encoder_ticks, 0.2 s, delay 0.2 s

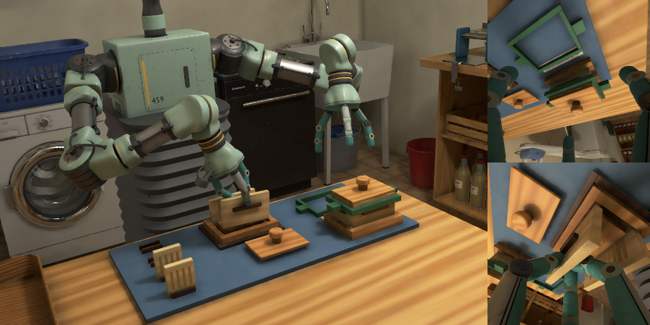R joints 64 18 -59 99 -145 112 33, 503 14 110, 6 37 -93, -100 1 -6, 6, tips 0 -15 147, 5 7 144, -6 7 144. L joints 52 57 -31 117 -149 121 93, 499 316 176, 37 -17 -91, 4 98 -17, 140, tips 0 78 147, 67 -39 147, -68 -39 147. Torso joints 345. Base. Camera 1539 -467 622, -85 40 -35, 45 89 -8
2780,2257,1373,3178,394,3327,2426,6,0,-15,147,5,7,144,-6,7,144,2634,2696,1690,3382,356,3427,3104,140,0,78,147,67,-39,147,-68,-39,147,345,0,0,2048

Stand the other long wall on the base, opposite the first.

2767,2258,1369,3179,385,3313,2427,5,0,7,135,-11,-7,131,10,-6,132,2634,2696,1690,3382,356,3427,3104,140,0,78,146,67,-39,146,-67,-39,146,345,0,0,2048
